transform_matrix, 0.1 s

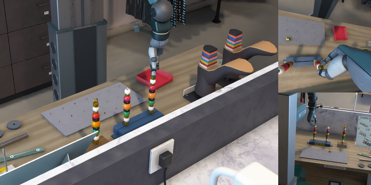R 626 -19 197, 51 -32 -80, -68 42 -60, 5, tips 15 32 124, 16 60 124, 7 44 68. Base. Camera 1838 -828 1048, -72 44 -54, 50 86 4
matrix: -0.529 -0.681 0.506 0.626 -0.849 0.422 -0.318 -0.019 0.003 -0.598 -0.802 0.197; gripper: 0.005; thumb: 0.015 0.032 0.124; index: 0.016 0.060 0.124; middle: 0.007 0.044 0.068
base: 0.000 0.000 0.000

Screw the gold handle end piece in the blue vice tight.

matrix: -0.736 -0.542 0.406 0.628 -0.677 0.587 -0.444 -0.017 0.002 -0.601 -0.799 0.197; gripper: 0.000; thumb: 0.016 0.047 0.120; index: 0.017 0.049 0.121; middle: 0.007 0.044 0.066
